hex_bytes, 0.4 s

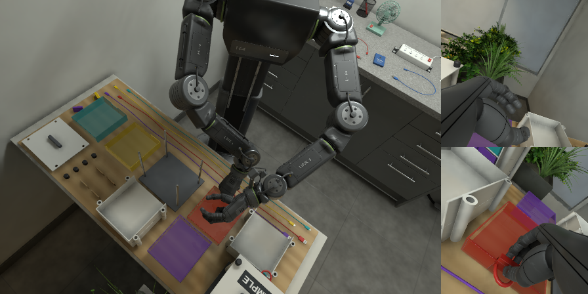R 167 950 346, 7 100 -5, -61 0 -80, 6, tips 13 30 104, 20 48 105, 5 49 105, -8 34 51, -18 34 46. L 63 749 246, -86 42 29, 32 0 95, 28, tips 13 -19 104, 20 -59 105, 5 -60 105, -9 -34 55, -18 -33 50. Base. Camera 1010, 12 85 51, 99 -14 0

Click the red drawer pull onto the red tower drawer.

7D880182C7F79257FEFFF7F77D581380080080080380F8098028027DC7F980D7E2800800800800800800A61800800800800800800800800800800800800800800800800800800
